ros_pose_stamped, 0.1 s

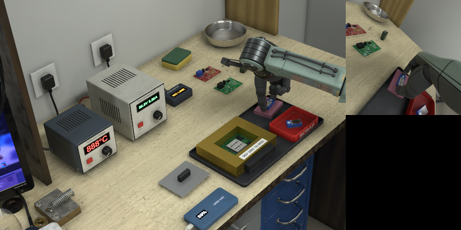R 530 165 35, 0 0 -100, 46 -89 0, 23, tips 20 27 149, 20 86 150, 8 52 89, -13 49 80. Camera -588 1013 1027, 73 -35 -59, -48 -88 -7
pose: {position: {x: 0.5296, y: 0.1645, z: 0.0354}, orientation: {x: 0.972, y: 0.234, z: 0.000, w: 0.002}}
gripper: {position: 0.0229}
thumb: {thumb_x: 0.0197, thumb_y: 0.0273, thumb_z: 0.1487}
index: {index_x: 0.0196, index_y: 0.0864, index_z: 0.1505}
middle: {middle_x: 0.0076, middle_y: 0.0522, middle_z: 0.0893}
ring: {ring_x: -0.0130, ring_y: 0.0487, ring_z: 0.0796}

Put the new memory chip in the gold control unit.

pose: {position: {x: 0.5296, y: 0.1647, z: 0.0348}, orientation: {x: 0.972, y: 0.235, z: 0.000, w: 0.001}}
gripper: {position: 0.0209}
thumb: {thumb_x: 0.0197, thumb_y: 0.0283, thumb_z: 0.1487}
index: {index_x: 0.0196, index_y: 0.0834, index_z: 0.1495}
middle: {middle_x: 0.0075, middle_y: 0.0523, middle_z: 0.0896}
ring: {ring_x: -0.0131, ring_y: 0.0488, ring_z: 0.0790}
